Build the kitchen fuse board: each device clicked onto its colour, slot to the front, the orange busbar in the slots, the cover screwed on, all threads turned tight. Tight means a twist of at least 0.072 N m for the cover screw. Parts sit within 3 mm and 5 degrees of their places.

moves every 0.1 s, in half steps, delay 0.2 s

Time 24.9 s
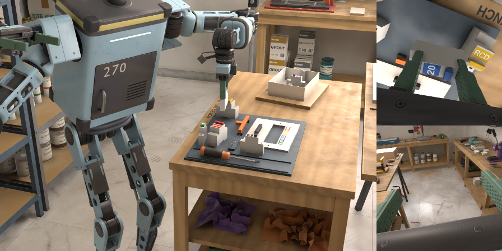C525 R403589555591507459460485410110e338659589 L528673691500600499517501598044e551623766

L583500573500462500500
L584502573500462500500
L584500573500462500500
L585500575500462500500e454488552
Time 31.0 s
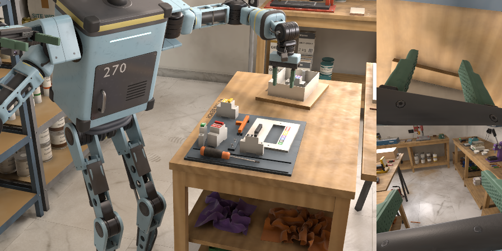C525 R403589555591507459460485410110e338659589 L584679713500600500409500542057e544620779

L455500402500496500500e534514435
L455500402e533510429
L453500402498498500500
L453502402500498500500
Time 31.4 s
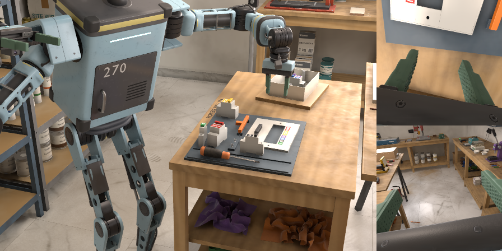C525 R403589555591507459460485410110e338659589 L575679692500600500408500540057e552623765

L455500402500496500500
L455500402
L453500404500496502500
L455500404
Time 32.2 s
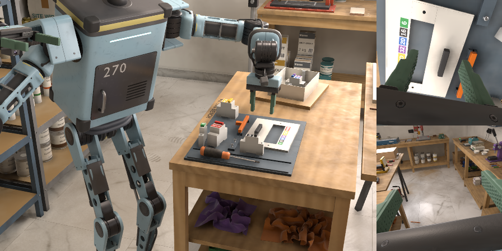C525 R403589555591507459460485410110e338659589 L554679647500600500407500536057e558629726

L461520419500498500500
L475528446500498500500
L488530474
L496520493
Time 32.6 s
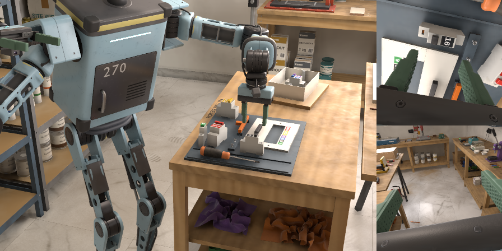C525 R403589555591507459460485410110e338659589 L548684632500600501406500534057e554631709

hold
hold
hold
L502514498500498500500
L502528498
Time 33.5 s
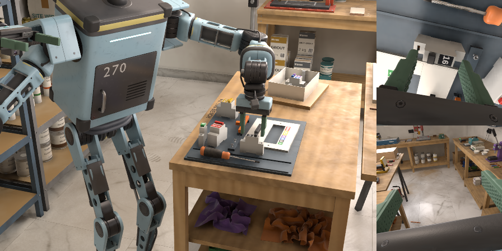C525 R403589555591507459460485410110e338659589 L547692631500600500406500533057e553635708

L500516500
hold
hold
L500500500500500500460
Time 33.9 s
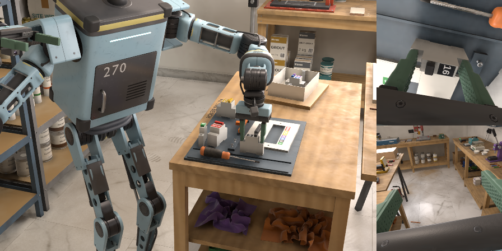C525 R403589555591507459460485410110e338659589 L547696631500600500406500533057e553637708

L500500500500500500460
L500500500500500500460
L500500500500500500490
L500500500500500500490
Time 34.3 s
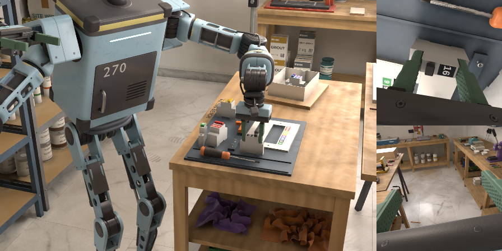C525 R403589555591507459460485410110e338659589 L547696631500600500406500533044e553637708

L500500500500500500490
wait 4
L500476500
L500450500
L502420500
L501404504500498500500
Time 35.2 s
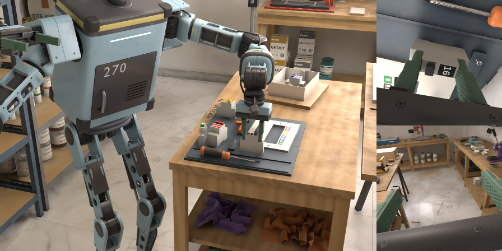C525 R403589555591507459460485410110e338659589 L547691631500600500406500533044e553635708

L506404515500490500500
L513418528500480500500
L520452545500470500500
L525482554500464502500
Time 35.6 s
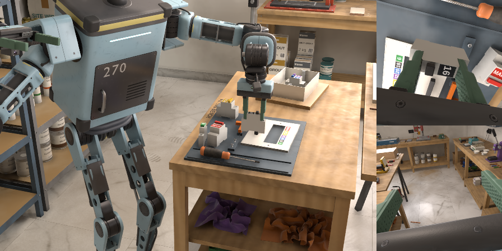C525 R403589555591507459460485410110e338659589 L549672634500600500404501526044e555626710

L528498557500462502500
L528500557500462500500
L526502558500462500500
L526500558500460500500
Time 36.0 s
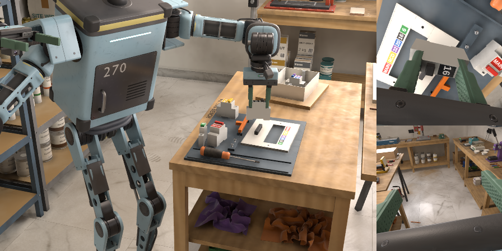C525 R403589555591507459460485410110e338659589 L555669648500600500400500495044e558626722

L528500559500460500500e503492559
L528500557500462500500e501490557
L526500558500462502500
L526500558500462502500
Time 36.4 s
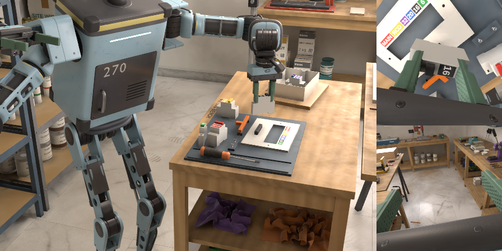C525 R403589555591507459460485410110e338659589 L560670659500600499405500470044e558625735

L528500557502462500500
L528500557502460500500
L526500558500460500500
L526500558500462500500
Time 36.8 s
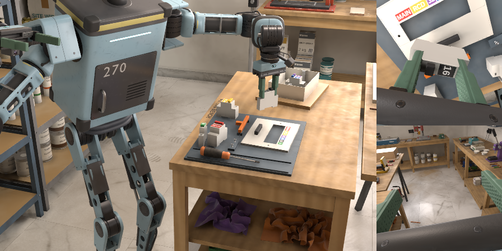C525 R403589555591507459460485410110e339659589 L566670673500600500420500440044e557624747

L528498557500462500500
L528498557500462500500
L526500558500462500500
L525500556500462500500
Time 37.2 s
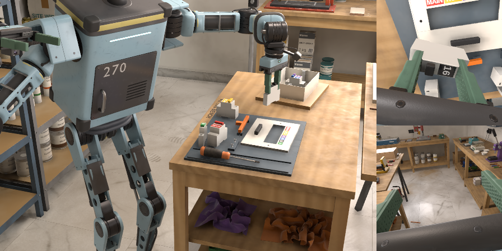C525 R403589555591507459460485410110e339659589 L571669684500600500437500422044e554623758

L528500557500460500500
L528500557500460500500
L526500558500462500500
L526500558500462500500
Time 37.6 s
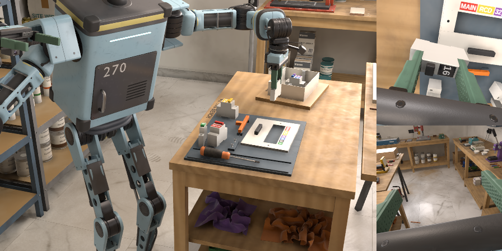C525 R403589555591507459460485410110e339659589 L577670696500600500463500407044e550621768

L528498557500462500500
L528498557500460500500
L528500557500460500500
L526502558500462502500
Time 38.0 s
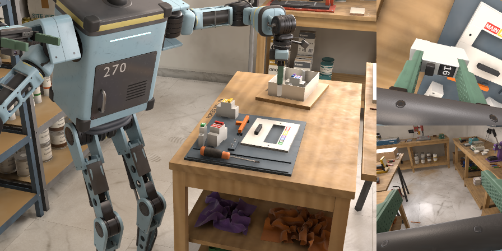C525 R403589555591507459460485410110e339659589 L582669709500600500491500400044e546619776

L526500558500462502500
L528498557500462500500
L528500557500460500500
L526500558500460500500
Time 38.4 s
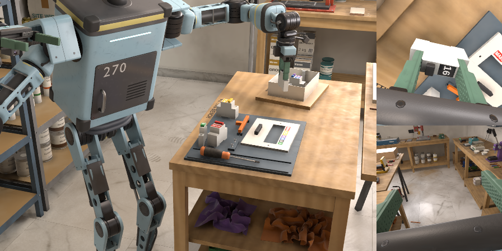C525 R403589555591507459460485410110e339659589 L588670721500600500520500402044e542618783

L526500560502460500500
L528498557502462500500
L527500555500462500500
L526500558500462500500e486500518
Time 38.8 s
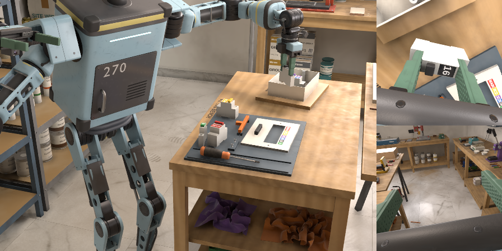C525 R403589555591507459460485410110e339659589 L594670735500600500551500414044e538616787

L526500558500462500500e489502513
L528498557500462500500e490500510
L528500557500462500500
L525502556500462500500
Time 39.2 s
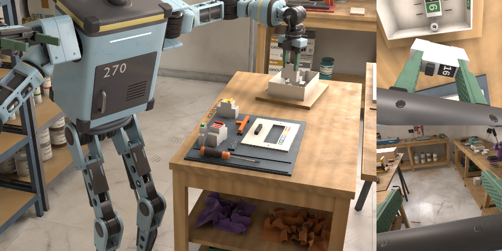C525 R403589555591507459460485410110e338659589 L599670746500600500571500429044e536616790

L524514552500464500500
L520532545502470500500
L512558526502482500500
L504574507
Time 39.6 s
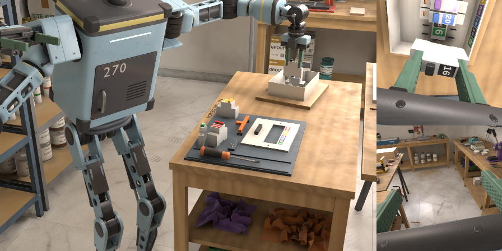C525 R403589555591507459460485410110e338659589 L604675758500600500587500452044e535615790

L500568500
L500548500
L500524500
hold
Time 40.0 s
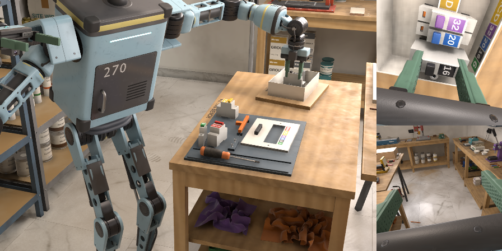C525 R403589555591507459460485410110e338659589 L605687759500600500588500452044e536616789

hold
hold
L503506505
L507514513
L507518511498498500500
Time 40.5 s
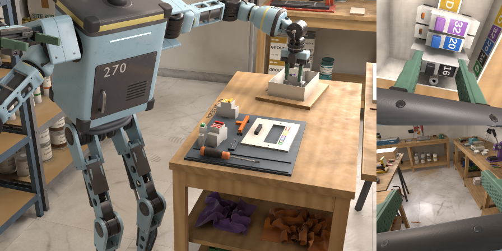C525 R403589555591507459460485410110e338659589 L605688759500600500588500452044e536616789

L503520503
L500522500
L498530500
L498540500
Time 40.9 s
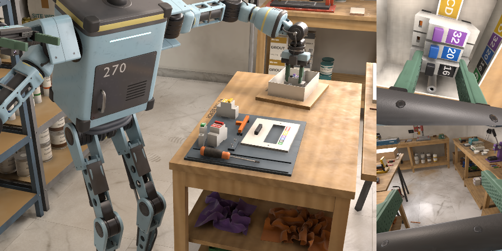C525 R403589555591507459460485410110e338659589 L606690760499600500588501453044e537617788

L498548500
L498548500
L498544500
L496532501
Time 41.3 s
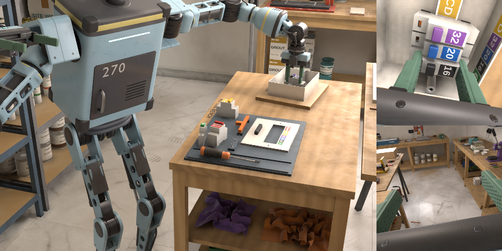C525 R402590555591507459460485410110e339660589 L606691760500600499589500453044e537617788

L496518501
L496510501
L496504501
hold
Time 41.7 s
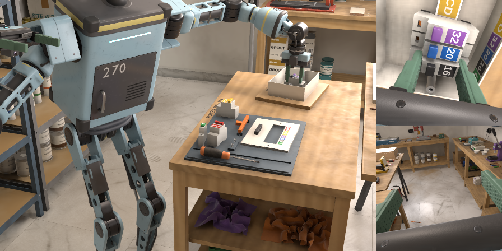C525 R403589555591507459460485410110e338660589 L606690760500600499588500453044e537617788

hold
L498504500
hold
L498502500
L498496500
L498488500
L500482500
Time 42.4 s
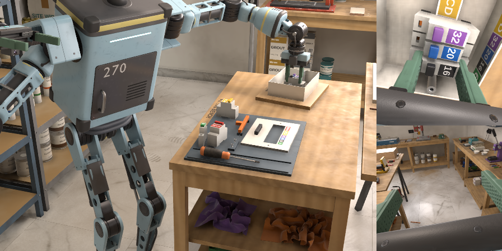C525 R403589555591507459460485410110e338659589 L606690760500600500588500453044e536617789

L500484500
L500492500
hold
hold
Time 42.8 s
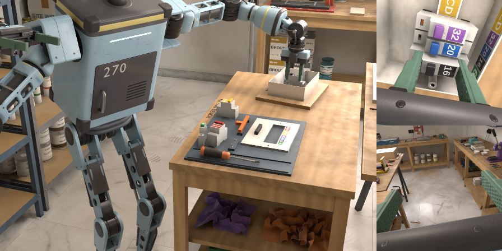C525 R403589555591507459460485410110e338659589 L605687760500600500588500453044e536616789

L500508502500502500500
L501518504
L501522504
L500522502
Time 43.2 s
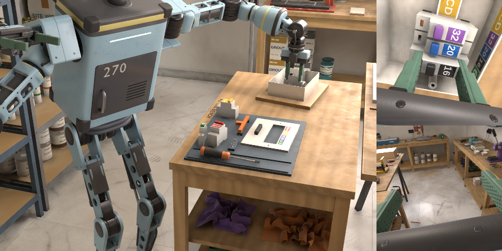C525 R403589555591507459460485410110e338659589 L606690761500600499588500452044e536616789

L500522500
L500522502
L498526502
L501534504
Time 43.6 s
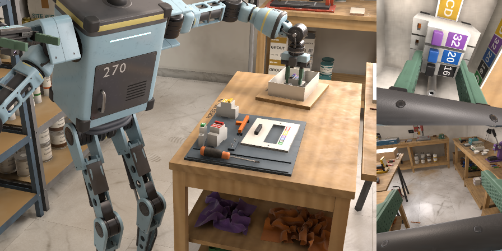C525 R402589555591507459460485410110e338659589 L606692761501600499588499452044e537617788

hold
L501532504
L501518504
L501504504
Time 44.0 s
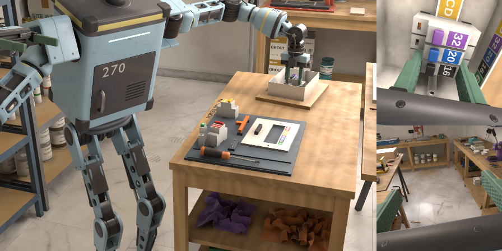C525 R402590555591507459460485410110e338660589 L606692761501600499588499452044e537617788

L501494504
L501488504
hold
hold
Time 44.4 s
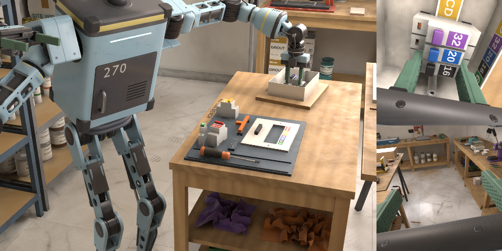C525 R403589555591507459460485410110e338659589 L606692761501600499588499452044e536616789

hold
hold
L501488504500500502513
hold
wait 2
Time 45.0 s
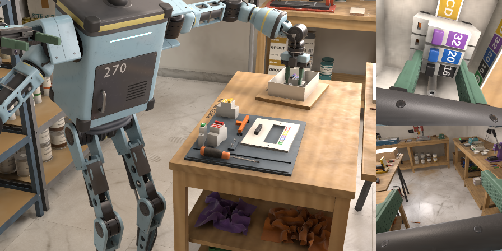C525 R403589555591507459460485410110e338659589 L606690761501600499588499452057e536616789

L500490498
L500468498e494502508
L490450490500504500500e489500513
L473444473502510500500
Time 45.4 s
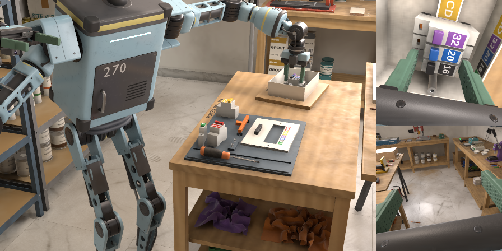C525 R403589555591507459460485410110e338659589 L606689761500600500588500452057e536616789

L452456452502516500500
L437480432500522500500
L429494422500526500500
L426500420500528500500
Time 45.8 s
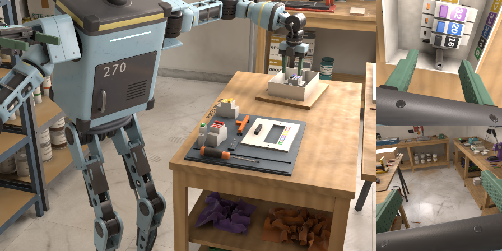C525 R403589555591507459460485410110e339659590 L597678751500600500582500443057e532615793

L424502421498526502500
L424502421498526502500
L426500420500528500500
L426500419500528500500
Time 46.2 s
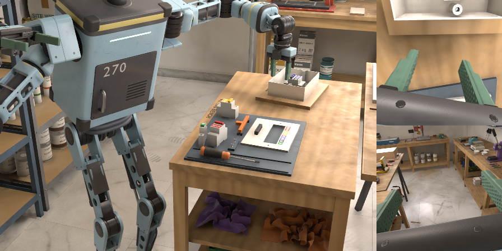C525 R403589555591507459460485410110e339659589 L583679736500600500571500429057e532614793

L424500419500526502500
L426500420498526502500
L428500420498526500500
L426500420500526500500
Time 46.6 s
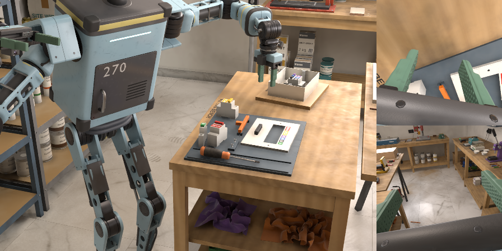C525 R403589555591507459460485410110e339659589 L567678719500600500555500416057e537616788

L426500420500526500500
L426500419500528500500
L426500420500528500500e544522424
L426502420500526502500e543520412
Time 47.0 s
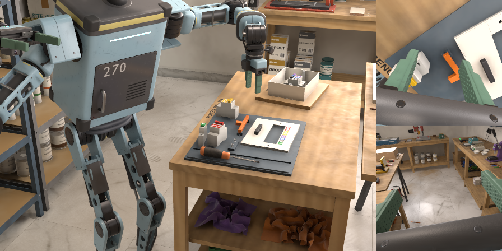C525 R403589555591507459460485410110e339659589 L550678699501600500535500406057e546621776

L426500420500526500500e540522407
L424500421500528500500e536522397
L426498420498526500500
L424500419500526502500
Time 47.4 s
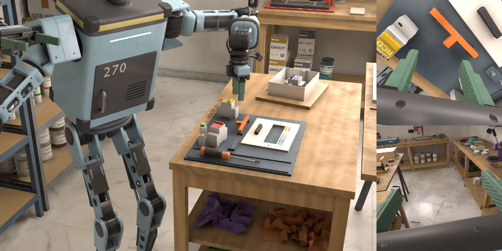C525 R403589555591507459460485410110e338659589 L534678682501600500515500401057e555626756

L424500419500528502500
L426502420500528500500
L431506423498524500500
L434516429498522500500e485514397
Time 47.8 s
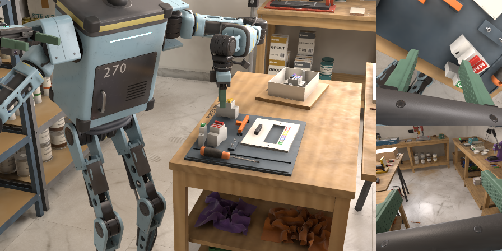C525 R403589555591507459460485410110e338659589 L518679664500600500495500400057e558630729

L449526446500518500500
L470532468500512500500
L489528488
L498512498
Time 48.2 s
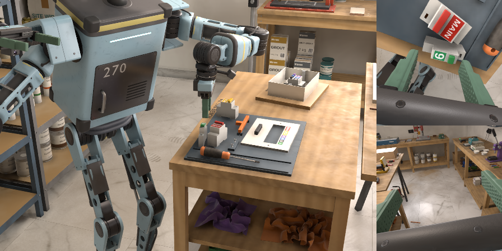C525 R403589555591507459460485410110e338659589 L508682653501600500482500402057e555634712

L500502500498500500500
L500500500
hold
L500508500
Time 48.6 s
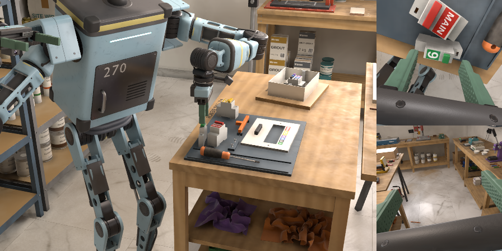C525 R403589555591507459460485410110e338659589 L507685652500600500481500402057e555635712

L498520500
L498532500
L500536500
L500534500
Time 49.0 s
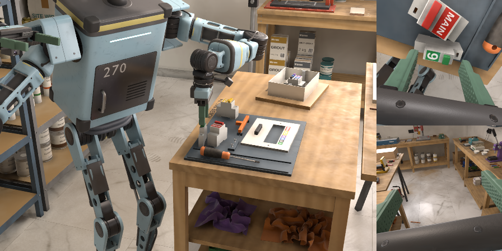C525 R403589555591507459460485410110e338659589 L507688652500600499481499402057e554637713

L500530500
L500522500
L500510500
hold
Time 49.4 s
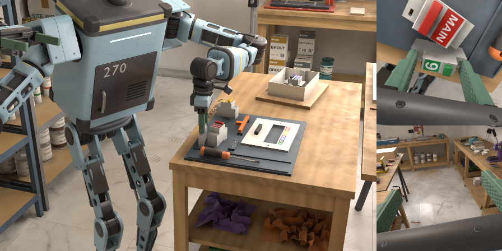C525 R403589555591507459460485410110e338659589 L507695652500600500481500402057e553640713

hold
L500500500500498500460
L500500500500498500460
L500500500500500500460
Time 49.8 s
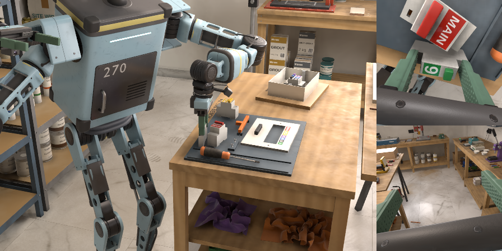C525 R403589555591507459460485410110e338659589 L507696652500600499481500402056e553640713

L500500500500500500490
L500500500500500500490
L500500500500500500490
hold
hold
